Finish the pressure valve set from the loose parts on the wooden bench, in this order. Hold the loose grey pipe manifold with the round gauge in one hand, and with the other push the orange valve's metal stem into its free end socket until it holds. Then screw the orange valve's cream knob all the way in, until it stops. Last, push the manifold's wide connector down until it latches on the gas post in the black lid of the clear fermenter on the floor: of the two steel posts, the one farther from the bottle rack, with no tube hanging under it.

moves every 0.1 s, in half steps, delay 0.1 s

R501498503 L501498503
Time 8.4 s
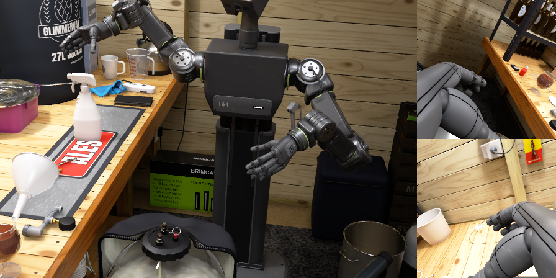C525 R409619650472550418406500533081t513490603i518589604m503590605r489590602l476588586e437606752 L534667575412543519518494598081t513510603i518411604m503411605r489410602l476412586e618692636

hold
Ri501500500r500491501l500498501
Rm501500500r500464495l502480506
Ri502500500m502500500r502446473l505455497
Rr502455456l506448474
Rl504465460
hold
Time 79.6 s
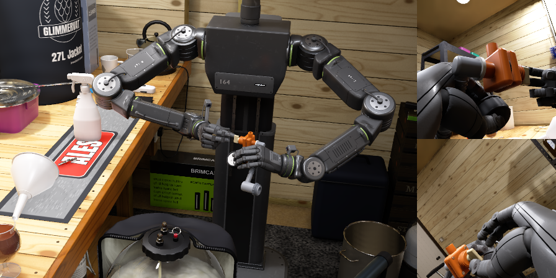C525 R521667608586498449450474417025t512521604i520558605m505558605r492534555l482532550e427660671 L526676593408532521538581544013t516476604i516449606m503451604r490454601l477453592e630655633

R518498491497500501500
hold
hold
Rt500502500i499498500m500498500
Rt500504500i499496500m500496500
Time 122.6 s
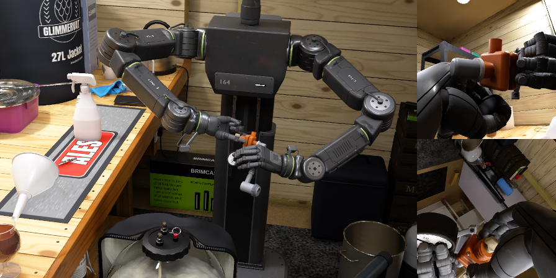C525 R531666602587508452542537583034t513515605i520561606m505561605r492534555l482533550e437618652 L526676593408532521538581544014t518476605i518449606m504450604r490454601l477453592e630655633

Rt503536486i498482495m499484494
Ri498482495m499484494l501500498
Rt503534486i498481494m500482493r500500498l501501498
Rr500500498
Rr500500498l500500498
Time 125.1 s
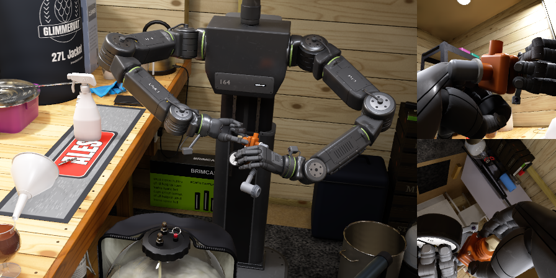C525 R533667601586503449546538580030t513518604i520560605m506560605r492535548l482534543e437622652 L527676593408531522538581544014t518476605i518449606m504450604r490454601l477453592e630655633

R492498507
hold
hold
hold
hold
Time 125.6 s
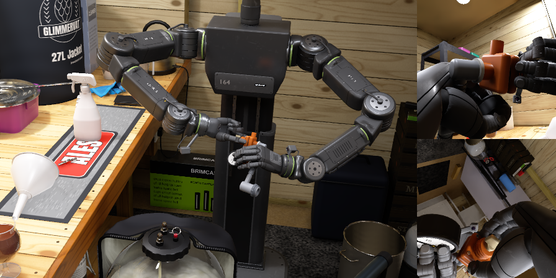C525 R531667602586503450546538581030t513518604i520560605m506560605r492535548l482534543e436622653 L526676593408532521538581544014t518476605i518449606m504450604r490454601l477453592e630655633

Rt502519495i499491498m499491497
Rt499500500i500499500m500499500
Rt500499500i500501500m500501500
Rt500499500i500502500m500502500
Rt500499500i500502500m500502500
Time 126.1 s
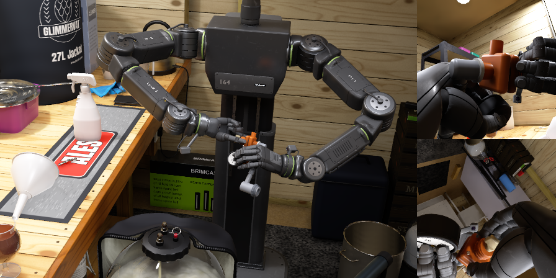C525 R531667602586503450546538581034t513515605i520562605m506562605r492535548l482534543e436622653 L526676593408532521538581544014t518476605i518449606m504450604r490454601l477453592e630655633

Rt500498500i500503500m500503500 Lt500466483
Rt500491499i500508500m500508500r500499502l500499502
Rt500491500i500510500m500510500r500499505l500499504
Rt499493500i500506500m499507500
Rt499498500m499503500
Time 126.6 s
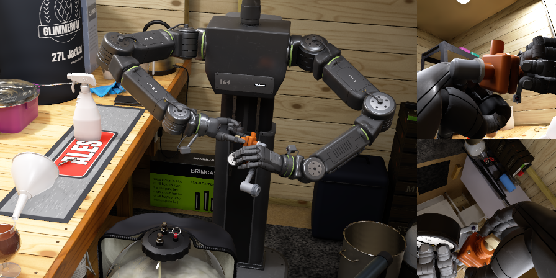C525 R532667602586503450546538580048t513509604i520569605m506569605r492534550l482534545e436622653 L526676593408532521538581544014t518476605i518449606m504450604r490454601l477453592e630655633

Rr500500502l500500501
Rr500500502l500500501
R497500505l500500501
R491498509r500500502l500500501
R478498516l500500501
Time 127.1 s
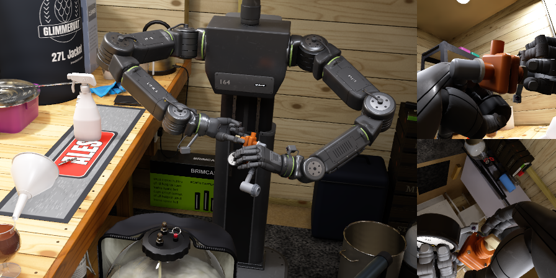C525 R531667602586503450546538581052t513507604i520572605m505572605r492534554l482533548e436622653 L526676593408532521538581544014t518476605i518449606m504450604r490454601l477453592e630655633

R462496525l501499502
R448500534
R438504540496498498500l501500501
R438518540488496498500t500502500i499499500m500499500e460512542
R446540535475492496500t501511500i499495500m500495500r500500499l500500499e466534534 L500498500502498501500
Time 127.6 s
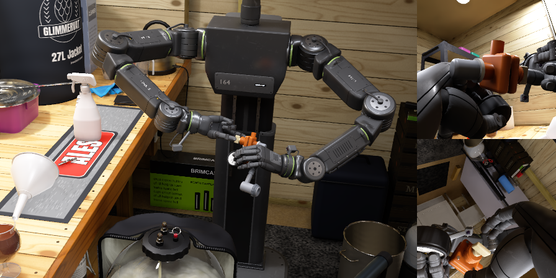C525 R523667607586503450546538580052t513507604i520572605m505572605r492534555l482533550e429622660 L526676593408532521538581544014t518476605i518449606m504450604r490454601l477453592e630655633

R462568525458488494500t500503500i500498500m500498500r500499500l500500501e479558518 L498500495504496505500
R477594513444486491500t500509500i500495500m500496500r500500499l500500499e497584501 L497502489510492507500
R491612504432486491500t499497500i501500500m500500501r500500501l500500501 L496504482512488511500
R497620496428488491500t500497500 L496506478518486514500
R502624492421496495500i500502500m500501500 L495506475518484517500
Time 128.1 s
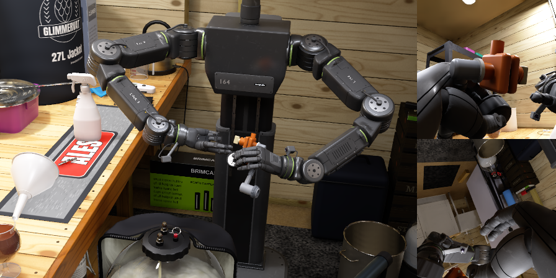C525 R517679610589487457543556571041t513515604i520567605m505568605r492534555l482533550e426632662 L526676592406529519535581548014t518476605i518449606m504450604r490454601l477453592e629657634

R503622486420504498500 L494506472522482518500
R501616480419514503500t500499500 L493506471522480518500
R500604475423522509500 L493506471524480519500
R499586468430530517500 L491506470522480518500
R497570462435540524500 L494506469524480519500
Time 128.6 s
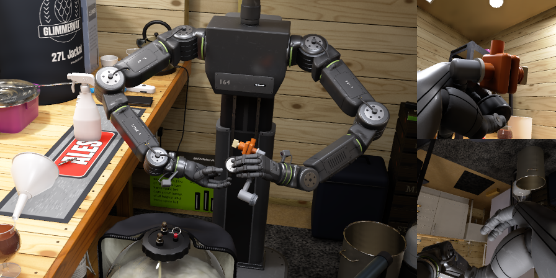C525 R518702607588465468544585529046t513510604i520569605m505569605r492534556l482533550e430657665 L524677585402514510518575563014t518476605i518449606m504450604r490454601l477453592e626665635

R498550456442548533500 L493506471524480519500
R496532452450552539500 L493506471522480518500t499465483r501504498
R494514452460554546500 L493506471522480518500
R493496449467554553500 L491506470522480518500
R494482447474556558500e505482478 L491506470524480519500
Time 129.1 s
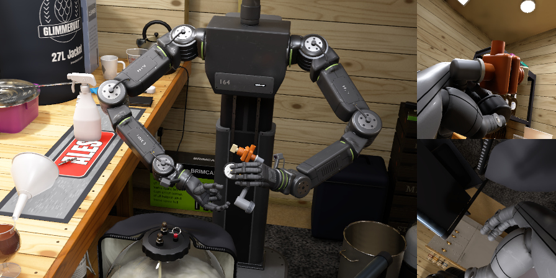C525 R517711598584471455525596486046t513510604i520569605m505569605r492534556l482533550e431665670 L523678579400501499500566575014t517476605i518449606m504450604r491453601l477453592e621672638

R494468443480556564500e514462453 L493506471524480519500
R496458444484554569500e527448433 L493506471524480519500r500503499
R495450445489550571500 L493504471524480519500
R496448452494544571500 L492504473522480518500
R496448457497540566500 L493504476519482515500
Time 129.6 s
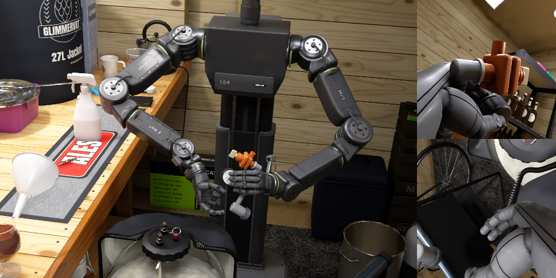C525 R516707586571497430478594473047t513510604i520569605m505569605r492534556l482533550e435657660 L521679572402490486483553583014t517476605i518449606m504450604r490453601l477453592e615679640

R496452464500534556500 L492504480516486513500
R499462472500526543500 L494500486512488511500
R499472481500518530500 L496500491510492507500
Lr500505498
hold
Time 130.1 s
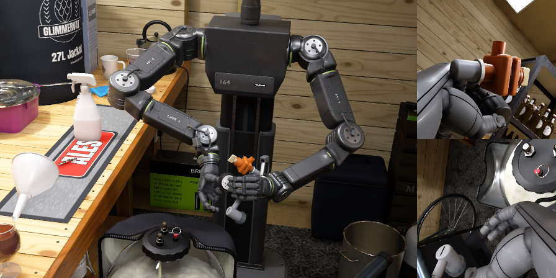C525 R515701580556516419446582479047t513510604i520569605m505569605r492534556l482533550e442650651 L520680568404484477472544586014t517476605i518449606m504450604r490453601l477453592e611682642

hold
hold
R501498503 L501498503
hold
R502498501
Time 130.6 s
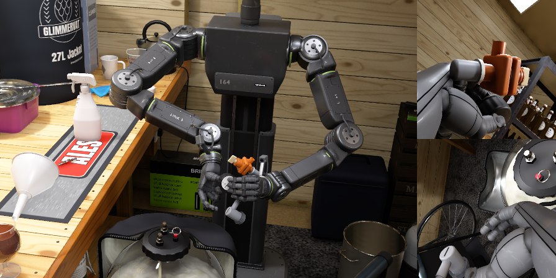C525 R514700579554518418443580480047t513510604i520569605m505569605r492534556l482533550e444649649 L520680568404484476471542586014t517476605i518449606m504450604r490453601l477453592e611683642

R505500496
R508502489498498499500 Lt501465482
R515502481496498498500
R519504472496498500500
R526506464494498499500
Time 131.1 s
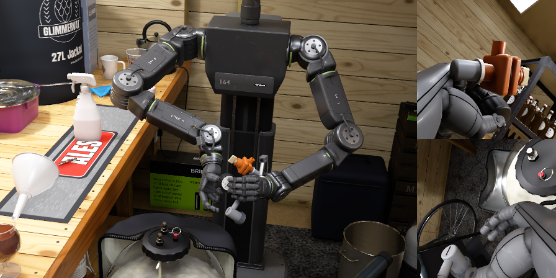C525 R516700577554517418444580479047t513510604i520569605m505569605r492534556l482533550e446649648 L520680568404484476471542586014t517476605i518449606m504450604r490453601l477453592e611683642

R526506459
R529506459
R525504461
R525504466498500499500
R522504471
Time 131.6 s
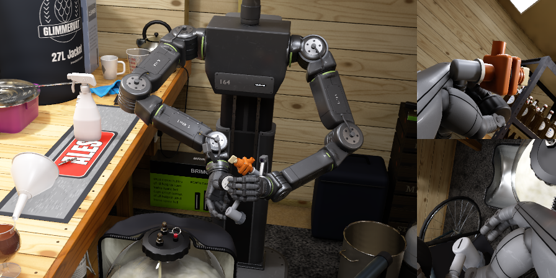C525 R520702570555515418444580477047t513510604i520569605m505569605r492534556l482533550e451651645 L520680568404484476471542586014t517476605i518449606m504450604r490453601l477453592e611683642

R518504475
R513502480
R510500485
R506500492
hold
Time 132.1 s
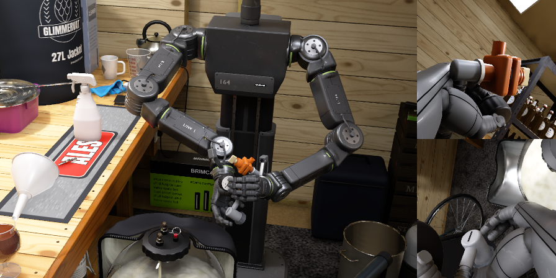C525 R524703565555514418444580476046t512510604i520569605m505569605r492534556l482533550e456651643 L520680568404484476471542586014t517476605i518449606m504450604r490453601l477453592e611683642

hold
Lt503465482r501506497
Rt501503500i500497500m500497500
Rt501505500i500495500m500495500
Ri500495500
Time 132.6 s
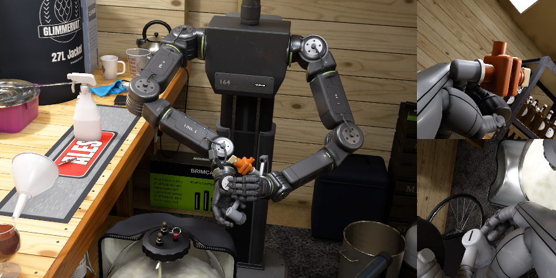C525 R524703564555514418444580476046t512510604i520569605m505569605r492534556l482533550e457652643 L520680568404484476471542586014t517476605i518449606m504450604r490452601l477453592e611683642

Rt501505500i500495500m500495500 Lr500505498
Rt501504500i500495500m500495500
Rt500504500i500495500m500495500
Rt500504500i500495500m500495500
Rt501504500i500495500m500501500
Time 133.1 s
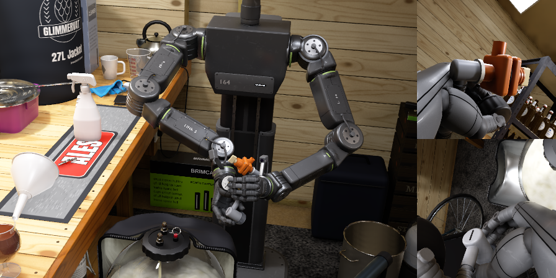C525 R524703564555514418444580476033t512516604i520560605m505562605r492534556l482533550e457652643 L520680568404484476471542586014t517476605i518449606m504450604r490452601l477453592e611683642

Rt501504500i500495500m500501500
Rt501504500i500495500
Rt501504500i500499500
Rt501504500
Rt501504499i499495499m500497499
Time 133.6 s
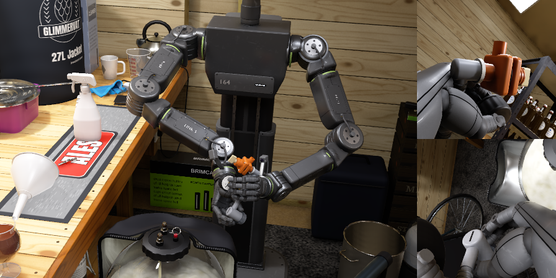C525 R524703564555514418444580477026t512521604i520556606m505562605r492534556l482533550e457652643 L520680568404484476471542586014t517476605i518449606m504450604r490452601l477453592e611683642

Rt502516495i498488496m500491497r500500498l500500498
Rt503526490i497482494m499486495
Rt503527490r500500497l501500498
Rt503520493i499486496m499492498l501500498
Rt503523491i499485495m500491497r500500498
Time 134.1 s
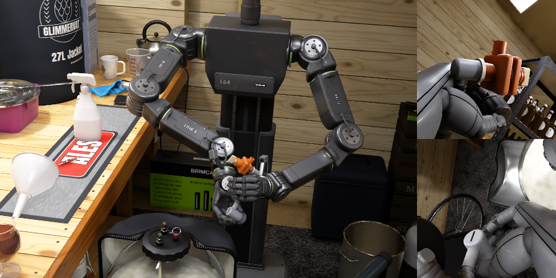C525 R524703564555514418444580477021t512523604i519555605m505558604r492534553l482533548e457652643 L520680568404484476471542586014t517476605i518449606m504450604r490453601l477453592e611683642

Rt504526489i499484494m500490496r500500498l500500498
Rt503524491i498485495m500490497r500500498l500500498
Rt503520493i498487495m500492497r500500498
Ri497487496r500500498l500500498
Rr500500498
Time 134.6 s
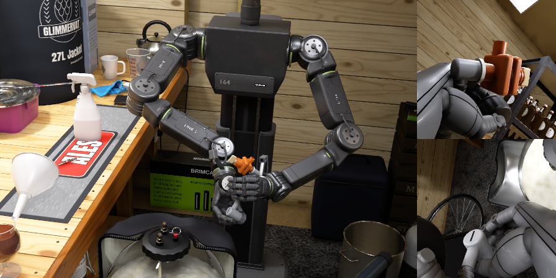C525 R524703564555514418444580477021t512523604i521555605m506558604r492534551l482533546e457652643 L520680568404484476471542586014t517476605i518449606m504450604r490453601l477453592e611683642

Ri498487496r500500498l500501498 Lt502473489i498518493m500503499r501504498
Lt500490497i499506498m500501499r500501500
Lt500501500i501500500m500499500r500499500l500499500
Rr499501499l500501499 Lt500501500i502499500m500499500r500499500l500498500
Lt500501500i501498500m500498500r500498500l500497500
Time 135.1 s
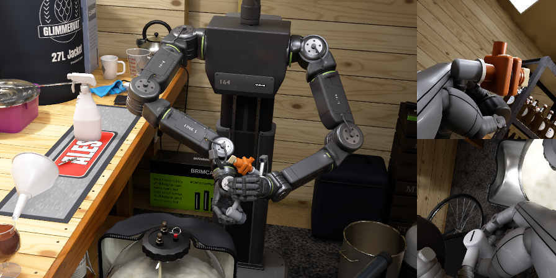C525 R524703564555514418444580477021t512523604i520555606m506558604r492534549l482534544e457652643 L520680568404484476471542586016t517477605i517448606m504449604r490452601l477452592e611683642

Lt500501499i501497499m500497500r500497500l500497500
Lt500504499i501494499m500494500r500493500l500493500
Rr500501499l500501500 Lt498509500i500489500m500488501r500488501l499486500
Lt497512500i500486500m500484501r500485501l500484500
Li499488500r499486501l500487500
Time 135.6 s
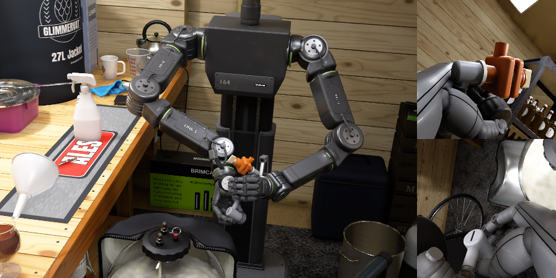C525 R524703564555514418444580477021t512523604i520555606m506558604r491535548l482535543e457652643 L520680568404484476471542586028t516482604i518442605m504443604r490445601l477444592e611683642

Lt498505500r499490500l501492500
Ll501494500
Lt499500500
hold
hold
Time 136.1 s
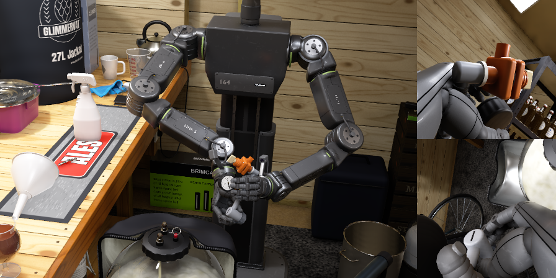C525 R524703564555514418444580476021t512523604i520555606m506558604r491535547l482535543e457652643 L520680568404484476471542586049t513491604i517430605m504430605r489430602l477428592e611683642

L503500504
L509500505
L519502508
L530502511
L549506515
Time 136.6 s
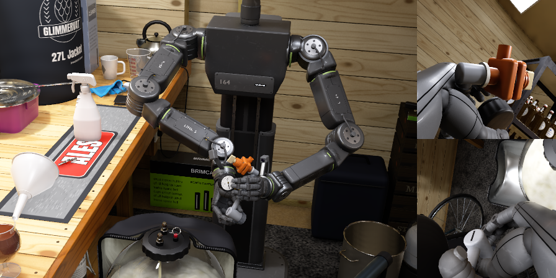C525 R524703564555514418444580476021t512523604i520555606m506558604r491535547l482535543e457652643 L521680568404484476471542586049t513491604i517430605m504430605r489430602l477428592e613683643

L565510518
L583512523
L592514526
L592514526
L584512524e562472519
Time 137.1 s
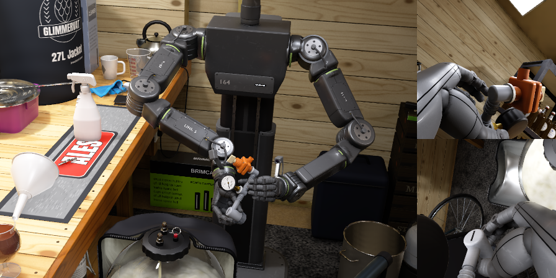C525 R524703564555514418444580476021t512523604i520555606m506558604r491535547l482535543e457652643 L533682571404484475471542586049t513491604i517430605m504430605r489430602l477428592e622681646

L565510518
L546506515
R499498502t504520493i498486495m499493498r500501500 L527502510
L514500507
hold
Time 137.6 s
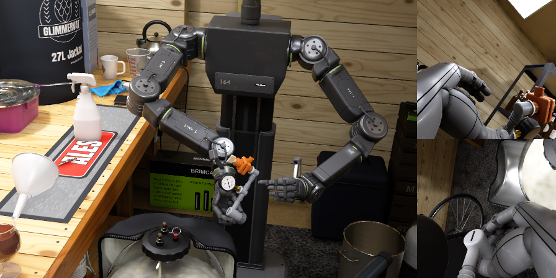C525 R524703564555514418444580476021t512523604i520555606m506558604r491535547l482535543e457652643 L545684574404484476471542586049t513491604i517430605m504430605r489430602l477428592e631677650

hold
hold
hold
hold
hold
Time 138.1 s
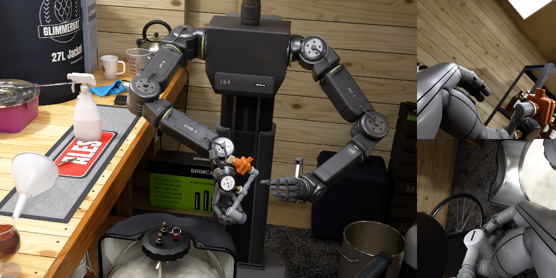C525 R524703564555514418444580476021t512523604i520555606m506558604r492536547l482535543e457652643 L546684574404484476471542586049t513491604i517430605m504430605r489430602l477428592e632677650

L497498501
hold
hold
hold
R491496504496496503500
